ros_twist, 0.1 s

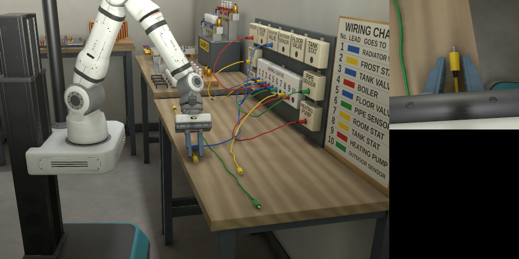R 448 -268 24, 6 -57 -82, -99 -12 0, 23. Base. Camera 417 -1463 526, 2 94 -33, 100 -2 0

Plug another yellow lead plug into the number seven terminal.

twist: {linear: {x: -0.002, y: -0.004, z: -0.003}, angular: {x: 0.00, y: 0.00, z: 0.00}}
gripper: {position: 0.023}
cmd_vel: {linear: {x: 0.000, y: 0.000}, angular: {z: 0.00}}
